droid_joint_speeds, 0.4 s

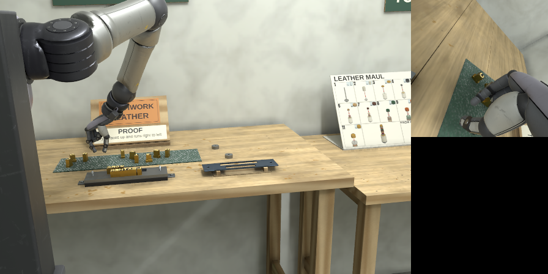R joints 115 37 22 96 5 -22 -100, 482 -138 61, -1 0 -100, 33 95 0, 13, tips 13 19 104, 14 50 105, 5 38 53, -8 36 47. Torso joints 837. Base. Camera -750 -312 435, 95 -12 -28, -14 -99 -3

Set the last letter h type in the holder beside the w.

[0.01, -0.30, 0.06, 0.21, 0.61, 1.11, 0.75, 0.84, 0.000, 0.000, 0.000, 0.000, 0.000, 0.000, 0.000, 0.000, 0.000, 0.000, 0.000, 0.000, 0.000, 0.000, 0.000, 0.000]
